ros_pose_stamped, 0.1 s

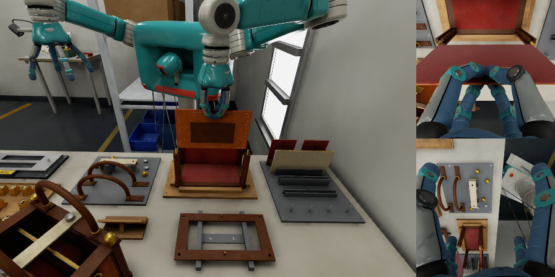R 493 -127 1161, 0 0 -100, -94 35 0, 126, tips 0 -73 123, 72 0 123, 0 72 123, -72 0 123. L 426 326 1097, 0 0 -100, -94 34 0, 3, tips 0 8 122, 9 0 123, 0 -8 123, -8 0 123. Base. Camera 851 498 1306, -78 -34 -53, -41 91 3
right_pose: {position: {x: 0.4927, y: -0.1273, z: 1.1608}, orientation: {x: -0.571, y: 0.821, z: 0.001, w: 0.003}}
right_gripper: {position: 0.1261}
right_thumb: {thumb_x: 0.0000, thumb_y: -0.0726, thumb_z: 0.1232}
right_index: {index_x: 0.0724, index_y: 0.0000, index_z: 0.1233}
right_middle: {middle_x: 0.0000, middle_y: 0.0724, middle_z: 0.1233}
right_ring: {ring_x: -0.0724, ring_y: 0.0000, ring_z: 0.1233}
left_pose: {position: {x: 0.4262, y: 0.3264, z: 1.0973}, orientation: {x: -0.573, y: 0.820, z: -0.001, w: 0.001}}
left_gripper: {position: 0.0031}
left_thumb: {thumb_x: 0.0000, thumb_y: 0.0085, thumb_z: 0.1223}
left_index: {index_x: 0.0088, index_y: 0.0000, index_z: 0.1225}
left_middle: {middle_x: 0.0000, middle_y: -0.0080, middle_z: 0.1226}
left_ring: {ring_x: -0.0078, ring_y: 0.0000, ring_z: 0.1229}
base: {forward: 0.0000, left: 0.0000, turn_left: 0.000}

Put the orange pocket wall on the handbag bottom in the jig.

right_pose: {position: {x: 0.4926, y: -0.1272, z: 1.1608}, orientation: {x: -0.571, y: 0.821, z: 0.001, w: 0.003}}
right_thumb: {thumb_x: 0.0000, thumb_y: -0.0725, thumb_z: 0.1232}
right_index: {index_x: 0.0723, index_y: 0.0000, index_z: 0.1233}
right_middle: {middle_x: 0.0000, middle_y: 0.0723, middle_z: 0.1233}
right_ring: {ring_x: -0.0723, ring_y: 0.0000, ring_z: 0.1233}
left_pose: {position: {x: 0.4252, y: 0.3273, z: 1.0869}, orientation: {x: -0.573, y: 0.819, z: -0.001, w: 0.001}}
left_gripper: {position: 0.0000}
left_thumb: {thumb_x: 0.0000, thumb_y: -0.0093, thumb_z: 0.1107}
left_index: {index_x: -0.0172, index_y: 0.0000, index_z: 0.1025}
left_middle: {middle_x: -0.0010, middle_y: 0.0180, middle_z: 0.1027}
left_ring: {ring_x: 0.0193, ring_y: 0.0000, ring_z: 0.1024}
